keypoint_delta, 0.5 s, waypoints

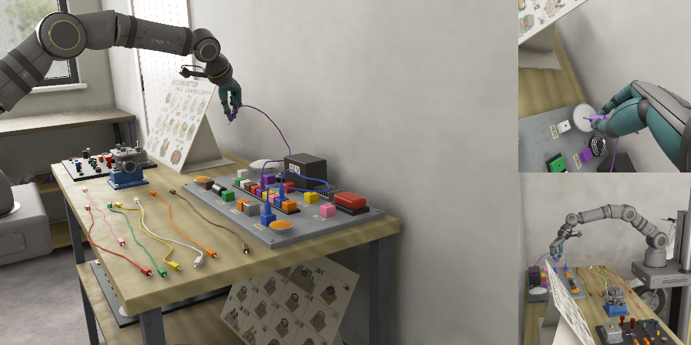R -83 180 1258, 1 100 6, 53 -5 85, 0, tips 14 31 104, 13 49 105, 6 38 53. Base. Camera 378, -2 26 96, 100 6 0

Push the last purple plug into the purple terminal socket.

R548589492569487450566489451t501512496i502488495m500500500 B500500500
